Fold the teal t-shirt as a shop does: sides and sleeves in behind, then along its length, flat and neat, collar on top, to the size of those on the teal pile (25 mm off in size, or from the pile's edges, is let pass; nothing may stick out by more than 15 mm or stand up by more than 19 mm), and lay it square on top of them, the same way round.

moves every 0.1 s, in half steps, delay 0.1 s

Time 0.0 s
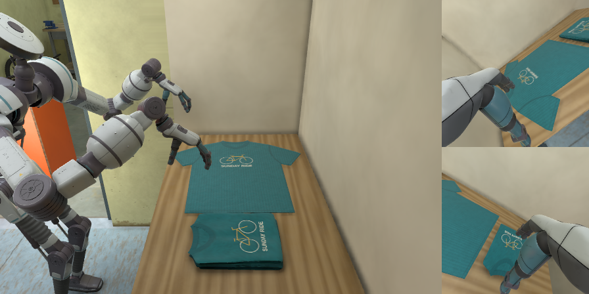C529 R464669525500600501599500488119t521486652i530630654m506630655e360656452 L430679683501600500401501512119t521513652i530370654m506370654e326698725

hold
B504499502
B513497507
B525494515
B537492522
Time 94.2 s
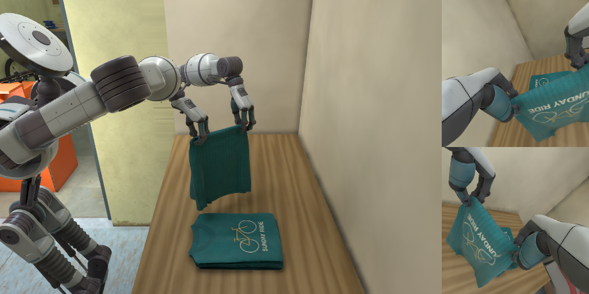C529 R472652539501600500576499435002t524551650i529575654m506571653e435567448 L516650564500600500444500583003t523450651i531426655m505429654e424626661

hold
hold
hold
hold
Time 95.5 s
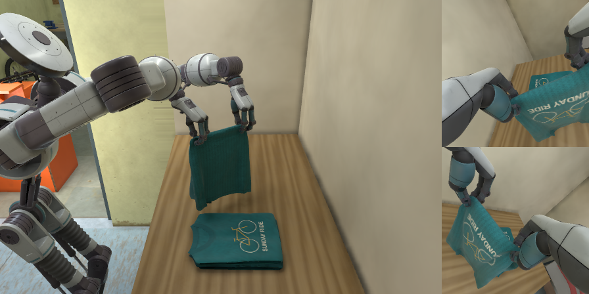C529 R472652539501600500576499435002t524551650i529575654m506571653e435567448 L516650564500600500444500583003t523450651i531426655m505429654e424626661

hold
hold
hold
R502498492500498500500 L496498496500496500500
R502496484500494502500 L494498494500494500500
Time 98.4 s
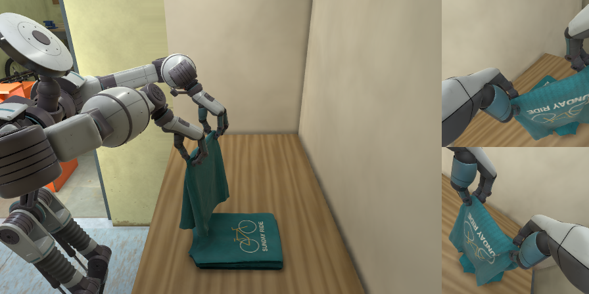C529 R469648492500600500600500504001t526551651i530575655m506570653e399585383 L484647540500600500402500522003t521451651i531427655m506428654e428616656

R486502470500484500500 L460502478500486500500
R484500472500486500500 L460502478500486500500i498520492
R484500474500486500500e460514470 L460500478502486502500
R484502474500486500500 L460500480502486502500
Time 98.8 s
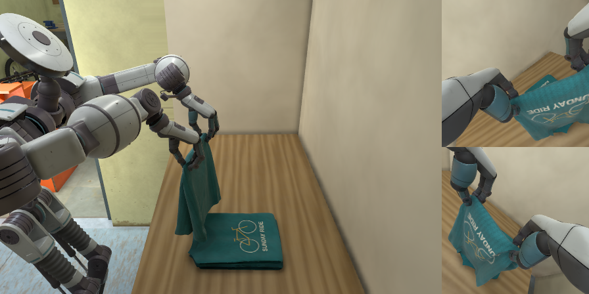C529 R466649486500600499599500515001t527551651i530575655m506570653e391589376 L475647535500600500401500511003t520451651i531427655m506428654e431614651

R482504476500488500500 L462502480500486500500
R482506478500488502500 L464504480500488500500
R484502480500488502500 L466502482502490502500t505475490
R486502482500490500500 L466502484502490502500
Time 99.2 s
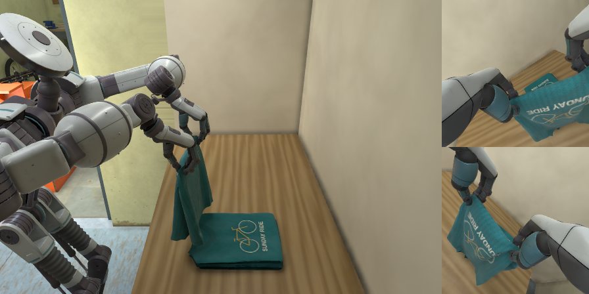C529 R462649481500600499597500524001t527551651i530575655m506570653e384594371 L467648531500600500400500502003t520451651i531427654m506428654e434612646

R486504482502492500500 L470502486500490500500e512488476
R484504484502492500500 L470502486500492500500e510486478
R484502486500492500500 L472502486500492500500e508478482
R486502488500492500500 L476502488500492500500e506472484
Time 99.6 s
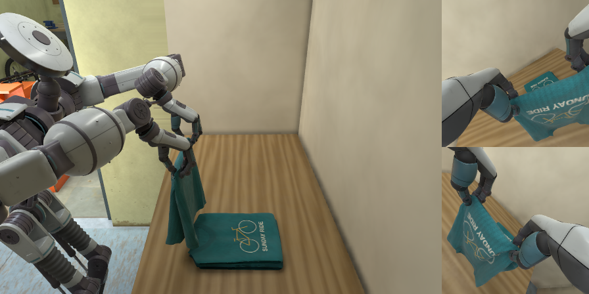C529 R459650478501600500595500530001t527551651i530575655m506570653e378597367 L461649528500600500400500495002t519451652i531427654m506428654e436609641

R490504490500494502500 L478504490e504472484
R492502492500496502500 L482502492502496500500e504474486
R496500496500496500500 Le502484492
L498498500
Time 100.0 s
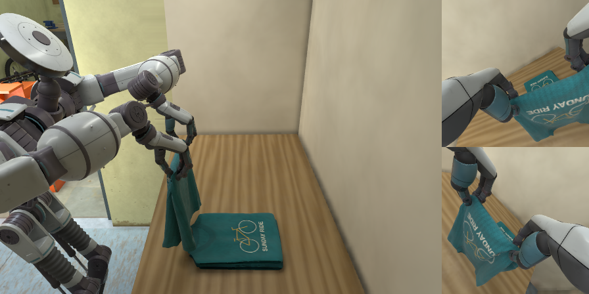C529 R457651476500600500594500534001t527551651i530575655m506570653e375600366 L457649526501600500400501492002t519451652i531427654m506428654e437604639

R500500500500500500500
hold
L500500500
hold
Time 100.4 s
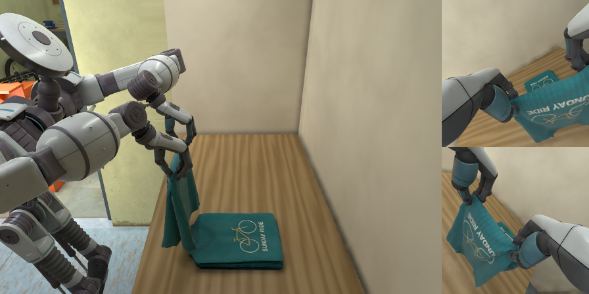C529 R457651476500600500594500534001t527551651i530575655m506570653e375600366 L457649526500600500400500492002t519451652i531427654m506428654e437604639

hold
hold
hold
hold
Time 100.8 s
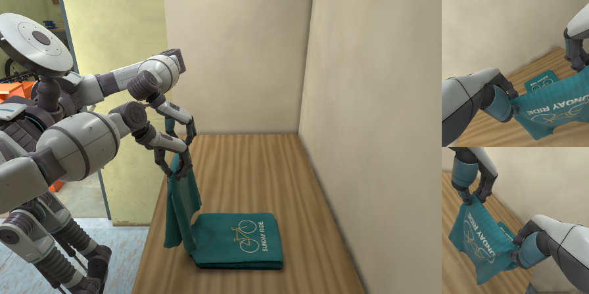C529 R457651476500600500594500534001t527551651i530575655m506570653e375600366 L457649526500600500400500492002t519451652i531427654m506428654e437604639

hold
hold
hold
hold
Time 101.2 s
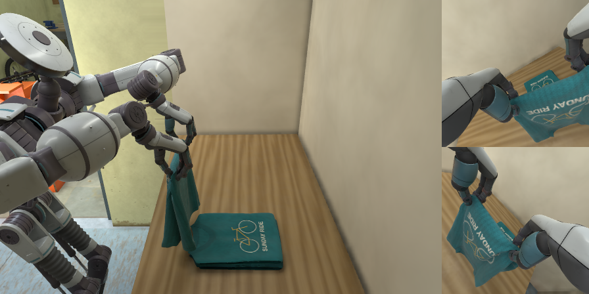C529 R457651476500600500594500534001t527551651i530575655m506570653e375600366 L457649526500600500400500492002t519451652i531427654m506428654e437604639

hold
hold
hold
hold
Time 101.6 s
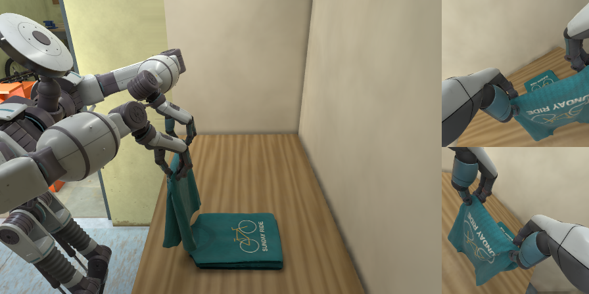C529 R457651476500600500594500534001t527551651i530575655m506570653e375600366 L457649526500600500400500492002t519451652i531427654m506428654e437604639

R498500500 L498500500
R494506498500504500500 L494508498500502500500
R488514494500508500500 L488518496500504500500
R484522492500508500500 L484526494500506500500
R484524492500510500500 L484526492500506500500
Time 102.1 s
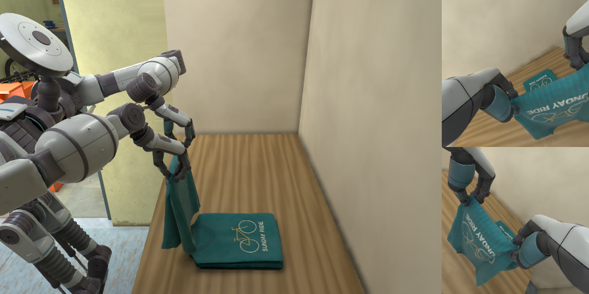C529 R455654475500600500595500530001t527551651i530575655m506570653e374601365 L455653525500600500400500495002t519451652i531427654m506428654e438606638

R486526492500510500500 L486528492500506500500
R486528494500510500500 L488532492498506500500
R490530494500510500500 L490534494498506500500
R492532494500510500500e498504498 L490536496500506500500e502514500
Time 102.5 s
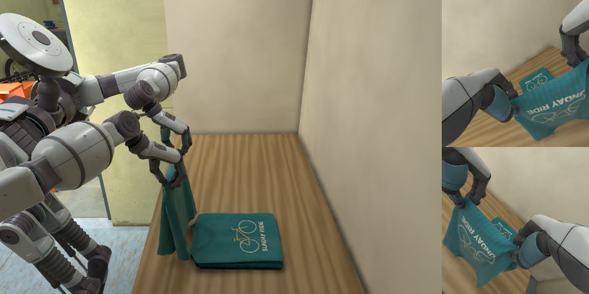C529 R452660474500600500598500522001t527551651i530575655m506570653e373604364 L452660523500600500400500499002t520451652i531427654m506428654e439611638

R494534496500508500500 L494536496
R498536496498508500500 L498536496500504500500
R504542496498506500500 L504542496500504500500
R512544496500504500500 L510546498
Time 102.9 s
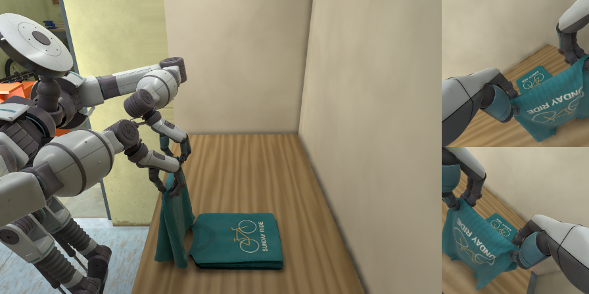C529 R452668473500600500599500516001t526551651i530575655m506570653e374605364 L452668522500600500400500502003t520451652i531427655m506428654e439615638

R518540498500504500500 L518542498500502500500
R522534498 L524534500e498516506
R530524500 L530524500e498510508
R536518500 L534518500e498510506
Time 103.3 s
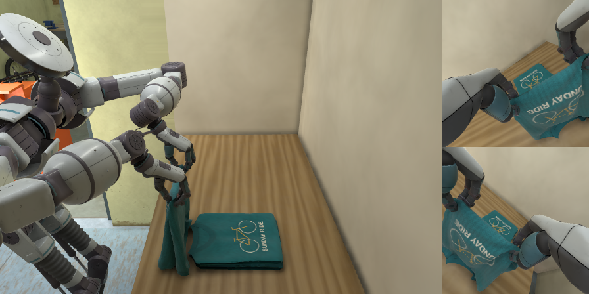C529 R457676472500600499599500514001t526551651i530575655m506570653e378607365 L457676522500600500400500503003t520451652i531427655m506428654e439619638

R542512500 L542514502e498508504
R548510500 L550510500e498506504
R550510500 L550510500e498508504
R548512500 L548510500e498508504
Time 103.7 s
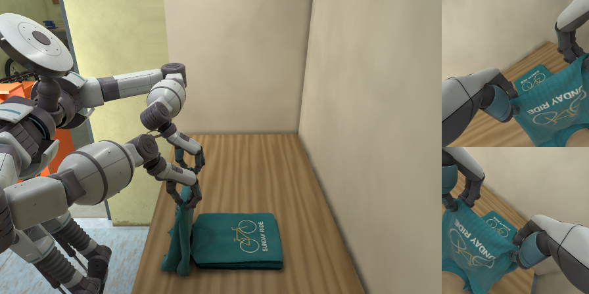C529 R467678472499600499599501514001t526551651i530575655m506570653e384606368 L467678522500600501400500503003t520451652i531427655m506428654e439621639

R544514500 L544514502e500510502
R540516500 L538516502e500510502
R536518500502502500500 L536518502498500500500e500510500
R534516498 L534518500
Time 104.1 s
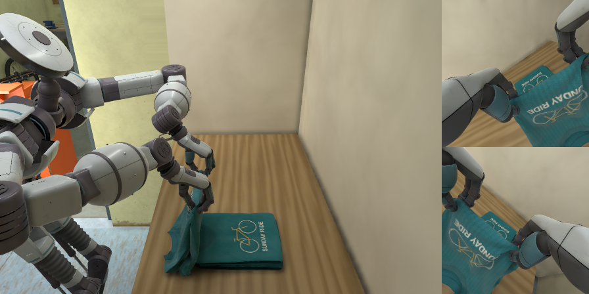C529 R476682472499600500599501514001t526551651i530575655m506570653e390606371 L476682522499600500400499503003t520451652i531427655m506428654e439623639

R532520500500500500500 L530522502500500502500
R530520500e520496512 L530520500
R528522500500500502500 L528520500
R526520500 L524520502500500500500
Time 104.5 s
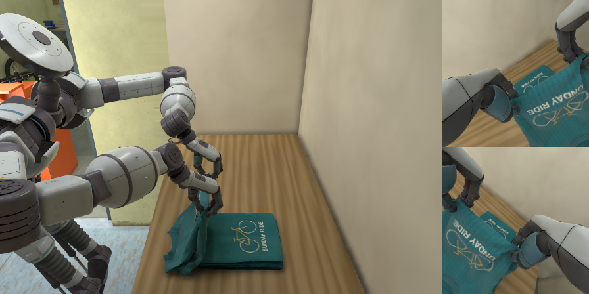C529 R483686472498600500599502514001t526551651i530575655m506570653e395605374 L483686522498600500400498503003t520451652i531427655m506428654e440626638

R524520500500500502500 L520520502500500502500
R520518502 L520518502
R518516502 L518516502
R514516500500500500500 L514516502498500500500
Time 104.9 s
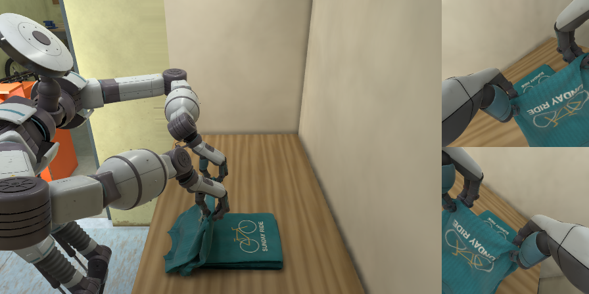C529 R487691473497600500599503514001t526551651i530575655m506570653e398607376 L487690523497600501400497503003t520451652i531427655m506428654e440628637

R508508500 L508510500
R502502500500500500500 L502502500500500500500
hold
hold
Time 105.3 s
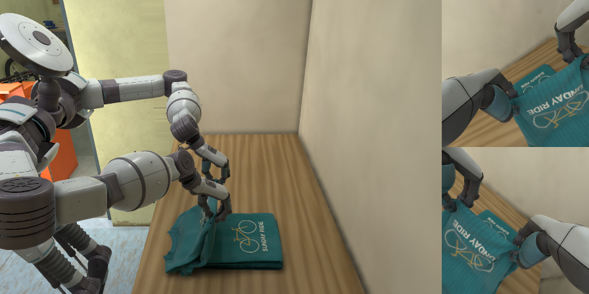C529 R489692473497600500599503514001t526551651i530575655m506570653e399607377 L488692522497600500400497504003t520451652i531427655m506428654e440629637

hold
hold
hold
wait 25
R508506500 L508506502
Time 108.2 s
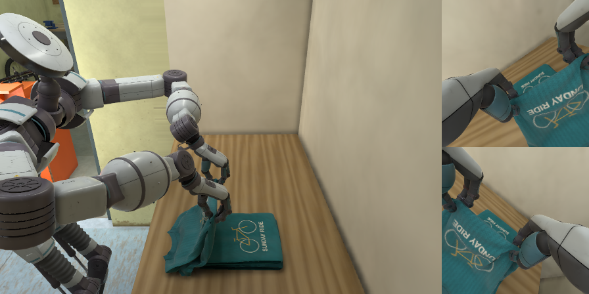C529 R488692473497600500599503514001t526551651i530575655m506570653e399607377 L488692522497600500400497504003t520451652i531427655m506428654e440629637

R516510500500500502500 L516512502500500502500
R520516500 L520516502e502500496
R524518500500500502500 L522516502500500502500
R524518502500500504500 L524516502500500502500
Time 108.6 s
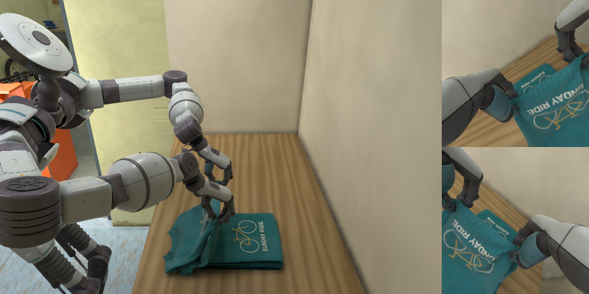C529 R492695473495600500599505514001t526551651i530575655m506570653e402608379 L492695523495600500400495504003t520451652i531427654m506428654e440630637

R526518502 L526518502500500504500
R528520502500500502500 L528520502
R530524500500500504500e522500516 L530522502498500502500
R532524500e524498520 L532524502500500502500
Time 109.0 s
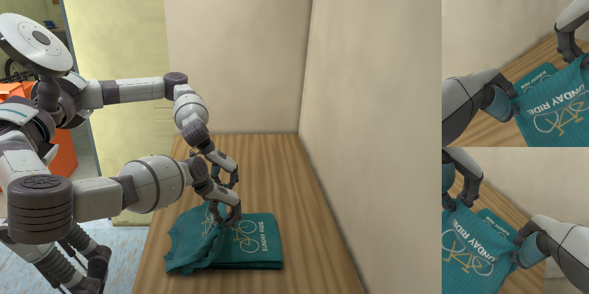C529 R498700473492600500599508514001t526551651i530575655m506570653e408608382 L498699523493600500400493504003t520451652i531427654m506428654e441632635

R534524502500500502500 L532524502500500504500
R534526502500500504500 L534524502
R534530500 L536528504500498502500
R538526502500500502500 L538528502500500502500
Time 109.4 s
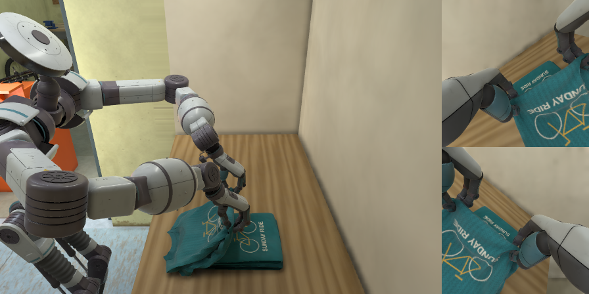C529 R506705474490599500598510514001t526551651i530575655m506570653e413610387 L505705524490599500401490504003t520451652i531427654m506428654e442635632

R538528502500500504500t499523490 L538528502500500504500e508508486
R538530502500500504500 L538528502e508508484
R538530500 L540528502500500502500e506512484
R540524502500500502500 L540526504500500504500e504512482
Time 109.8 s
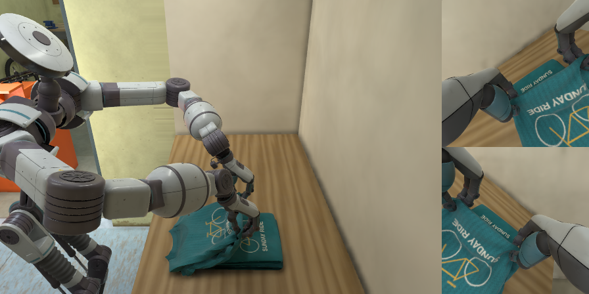C529 R514711474487599500598513514001t526551651i530575654m506570653e420613393 L514711524487599500401487504003t520451652i531427654m506428654e443637628

R538530502500500504500 L538530504e506514482
R540530502500500504500 L538528502498500502500e506514482
R538532500 L536530502500500504500
R538526502500500502500 L538524502
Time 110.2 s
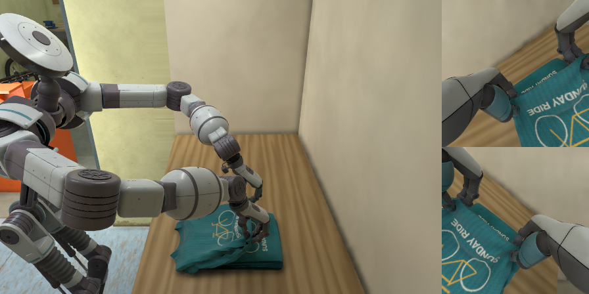C529 R523718475483599500598516514001t526551651i530575654m506570653e426616399 L522717524483599500402483504003t520451652i531427654m506428654e445640624

R534526500 L534528502500500502500
R534526500500500502500 L534526504
R534524502500500502500 L534524502500500502500
R532526502500500502500 L532524502
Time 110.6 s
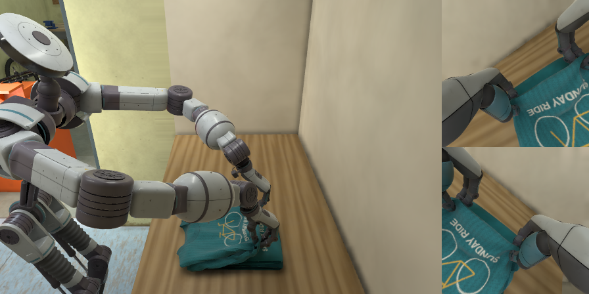C529 R530723475481598500597519514001t526551651i530575654m506570653e431621405 L529723525481598500402481504003t520451652i531427654m506428654e446644618

R530526500500500502500e520514528 L530524502500498502500t505474489
R530522500500500502500 L528520502500498502500
R528520500500500502500 L526518502500500502500
R524520500500500502500 L524518502e504506480
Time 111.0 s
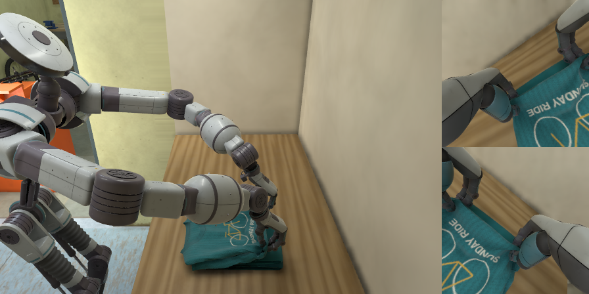C529 R536729475479598500597521514001t526551651i530575654m506570653e435625411 L536728525478598500402478503003t520451652i531427654m506428654e447647613

R522516500 L522516502500500500500e504504482
R520514502500500500500 L520514502500500500500e504504484
R516514500500500502500 L516514500
R510506500 L510508500500500500500
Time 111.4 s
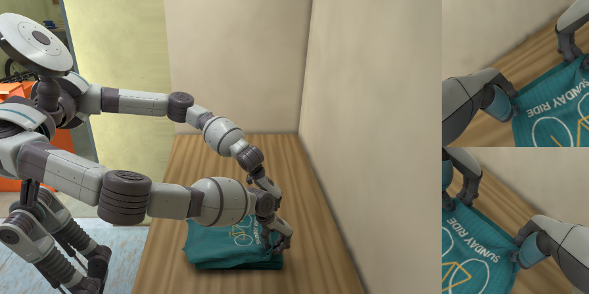C529 R541732476477597500596522514001t526551651i530575654m506570653e437628415 L540731525478597500403478504003t520451652i531427654m506428654e448648609

hold
R500502500 L500500502
hold
hold
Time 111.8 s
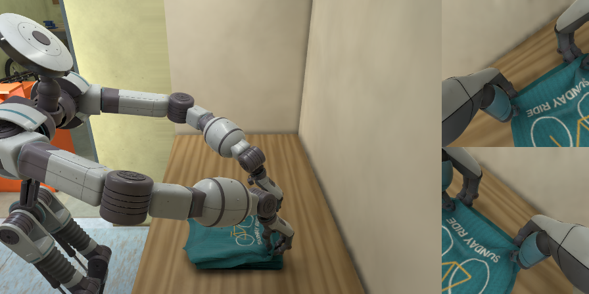C529 R541732476477597500596522514001t526551651i530575654m506570653e438628416 L540731525478597500403478504003t520451652i531427654m506428654e448648608

hold
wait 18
Rt498519492i499482493m500495498 L502502500t505478491i499517493m501508496
R502502500t497507497i499489497m500499500 L502504500t503490497i499510497m500504498
Rt495491501i500501499m499507501 L502504500t502506501i499499500m500497500
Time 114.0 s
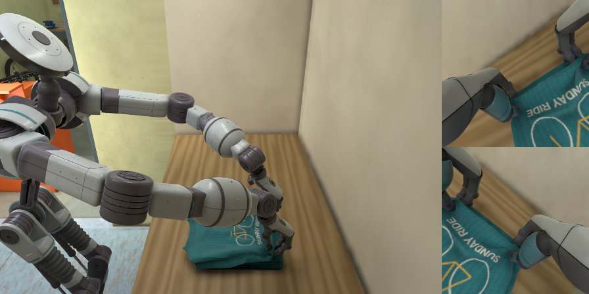C529 R541732476477597500596522514002t526550651i530575654m506570653e438628416 L540731525478597500403478504003t520451652i531427654m506428654e448648608

R502504500t495491502i501500500m500505502 Lt501506501m500498500
R502504498t496487502i500504500m500509502 L502504500t502510501i499496500m500495500
R502504500i500503501m500503501 L502504500t501506501i500498500m500498500
R502502500t499493500i500505500m500505500 Lt501508501i500495500m500496500
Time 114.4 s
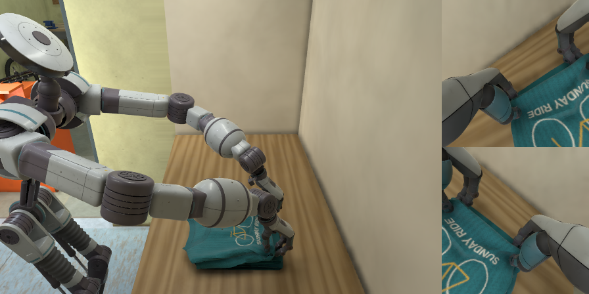C529 R542733475477597500596522514019t521538653i530577655m506578655e438629416 L541732525478597500403478504016t522460653i530424655m506424654e448649608

R502502500t500499500i500501500m500500499 L502500500i500498500m500499500
Rt501498500i500503500m500503500 L502502500t500508500i500496500m500496500
R502502500t501499500 Lt500502500i500499500m500499500
R502502500t500496500i500505500m500505500 L502502500t500502500i500496500m500495501
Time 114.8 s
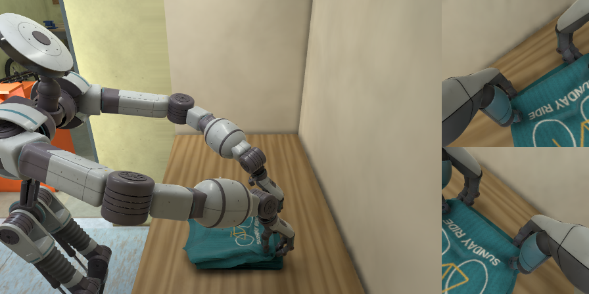C529 R542733475477597500596522514025t521535653i530581655m506580654e438629417 L541732525478597500403478504026t522467654i530420655m506421654e448649608

Rt500493500i500507500m500508500 L502500500t500499500i500498500m500498500
R500494500t500492500i500508500m500508500 L498484500500500498500t500502500i500495500m500494500
R500486500498500498500t500499500i500501500m500501500 L496464500500502496500t500500499i500499500m500499500
R498478500t500498500i500501500m500501500 L496450504500502494500t500503500i500497500m500496500
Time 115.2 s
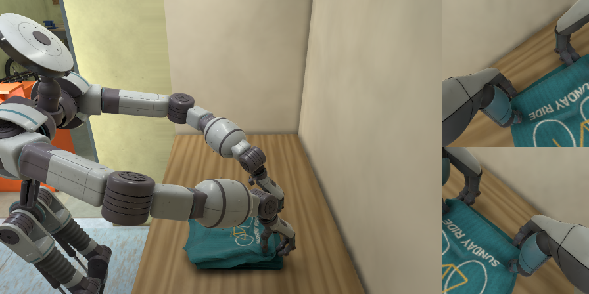C529 R542732475478598500597522514039t521528653i530588655m506588654e438628416 L541729525479598500402479504030t522467653i530416655m506416654e448647609

R496478500500500498500t500499500i500501500m500501500 L492448508500502494500t500501500i500499500m500499500e498470526
R498476500500500496500t500496500i500504500m500504500 L490448508500502494500t500504500i500496500m500496500e498468530
R498474502t500499500i500501500m500501500 L490450510500504494500t500501500i500499500m500499500e496472532
R496476502498500498500t500498500i500502500m500502500 L486462514500504494500t500504500i500496500m500496500e492480534
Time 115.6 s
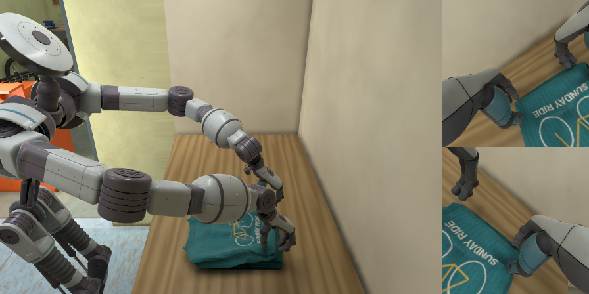C529 R542727476480598500597520514042t521527653i530589655m506590654e437625414 L539718527484599501401484506036t521470653i530414655m506414655e447641616

R496472500498500496500t500498500 L486464520500504494500t500501500i500499500m500499500
R494470500500500496500 L480472528498504496500t500505500i500496500m500496500
R492472500500500498500i500501500m500501500 L472480536498506496500t500501500i500499500m500499500
R494470502500500496500 L468476548500506494500t500504500i500496500m500496500
